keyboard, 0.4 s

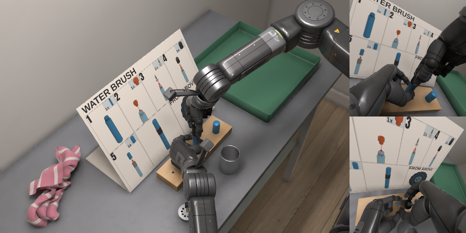R 42 882 700, 2 95 -31, -22 31 93, 35, tips 14 23 124, 23 73 126, 7 72 126, -10 41 63, -22 39 57. L 39 931 693, 43 50 75, 87 0 -50, 8, tips 17 -30 124, 16 -61 126, 6 -45 63, -10 -43 56, -22 -42 51. Camera 1008, -2 76 65, 100 2 0

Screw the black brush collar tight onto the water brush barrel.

R> a1 q40 thumb 1 -1 0 ring 0 0 2 little 0 0 1 L> x8
